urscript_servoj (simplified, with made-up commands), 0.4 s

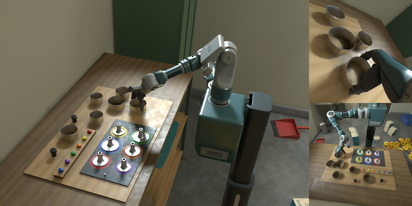R joints 84 76 -102 115 -137 76 -84, 494 -375 45, 0 0 -100, 70 -72 0, 91, tips 15 -7 124, 24 101 126, 7 98 125, -10 40 66, -22 39 60. Torso joints 694. Base. Camera 20 1081 1135, 21 -79 -58, -96 -28 4
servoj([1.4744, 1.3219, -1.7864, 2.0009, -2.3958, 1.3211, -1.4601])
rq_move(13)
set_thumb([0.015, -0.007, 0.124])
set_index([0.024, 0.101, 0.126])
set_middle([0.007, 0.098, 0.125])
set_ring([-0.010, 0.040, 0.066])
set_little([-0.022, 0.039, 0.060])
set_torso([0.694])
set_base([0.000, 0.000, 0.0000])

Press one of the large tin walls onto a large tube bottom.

servoj([1.4903, 1.3285, -1.7730, 2.0092, -2.3758, 1.3397, -1.4787])
rq_move(67)
set_thumb([0.020, 0.066, 0.106])
set_index([0.021, 0.061, 0.124])
set_middle([0.005, 0.065, 0.120])
set_ring([-0.010, 0.040, 0.061])
set_little([-0.020, 0.039, 0.054])
